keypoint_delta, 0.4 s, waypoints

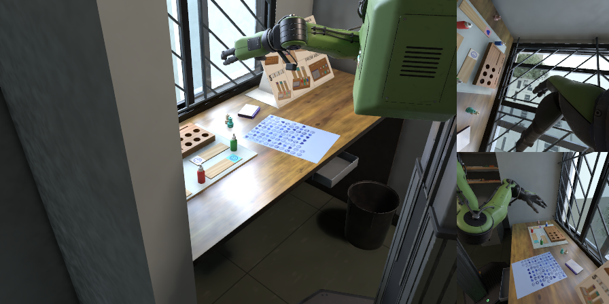R 41 465 1180, -9 57 82, -99 0 -11, 96, tips 15 -12 123, 23 106 124, 6 106 125, -10 40 66. Base. Camera 1552, -1 57 82, 100 2 0

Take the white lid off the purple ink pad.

R500603500500500499500500499t500500500i499500500m499500500r500500501 B500500500
